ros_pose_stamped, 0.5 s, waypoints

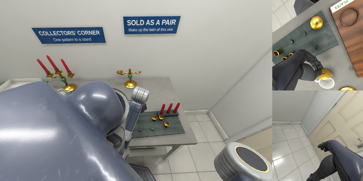R 398 -339 192, 0 0 -100, 100 0 0, 96, tips 15 -12 123, 21 106 124, 4 106 125, -13 107 122, -28 104 102. L 303 399 117, 34 76 -55, 13 54 83, 0, tips 15 -40 124, 24 -52 126, 6 -55 125, -10 -42 56, -22 -41 51. Base. Head 55 46. Camera 79 67 664, 40 57 -72, 82 -57 0
right_pose: {position: {x: 0.3985, y: -0.3386, z: 0.1922}, orientation: {x: -0.707, y: -0.707, z: 0.001, w: 0.001}}
right_gripper: {position: 0.0960}
right_thumb: {thumb_x: 0.0149, thumb_y: -0.0120, thumb_z: 0.1231}
right_index: {index_x: 0.0211, index_y: 0.1056, index_z: 0.1242}
right_middle: {middle_x: 0.0039, middle_y: 0.1063, middle_z: 0.1253}
right_ring: {ring_x: -0.0126, ring_y: 0.1067, ring_z: 0.1216}
right_little: {little_x: -0.0282, little_y: 0.1043, little_z: 0.1022}
left_pose: {position: {x: 0.3033, y: 0.3987, z: 0.1170}, orientation: {x: 0.141, y: 0.870, z: 0.457, w: 0.122}}
left_gripper: {position: 0.0000}
left_thumb: {thumb_x: 0.0148, thumb_y: -0.0404, thumb_z: 0.1243}
left_index: {index_x: 0.0241, index_y: -0.0523, index_z: 0.1257}
left_middle: {middle_x: 0.0060, middle_y: -0.0545, middle_z: 0.1250}
left_ring: {ring_x: -0.0100, ring_y: -0.0424, ring_z: 0.0560}
left_little: {little_x: -0.0217, little_y: -0.0411, little_z: 0.0507}
base: {forward: 0.0000, left: 0.0000, turn_left: 0.000}
head: {pan: 0.963, tilt: 0.804}

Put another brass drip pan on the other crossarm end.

right_pose: {position: {x: 0.3985, y: -0.3391, z: 0.1919}, orientation: {x: -0.707, y: -0.707, z: 0.000, w: 0.001}}
left_pose: {position: {x: 0.4464, y: 0.5253, z: 0.1749}, orientation: {x: 0.089, y: 0.858, z: 0.494, w: 0.112}}
left_thumb: {thumb_x: 0.0161, thumb_y: -0.0498, thumb_z: 0.1211}
left_index: {index_x: 0.0225, index_y: -0.0478, index_z: 0.1241}
left_middle: {middle_x: 0.0058, middle_y: -0.0511, middle_z: 0.1235}
left_ring: {ring_x: -0.0101, ring_y: -0.0427, ring_z: 0.0559}
left_little: {little_x: -0.0213, little_y: -0.0411, little_z: 0.0506}
base: {forward: -0.0001, left: -0.0001, turn_left: 0.000}
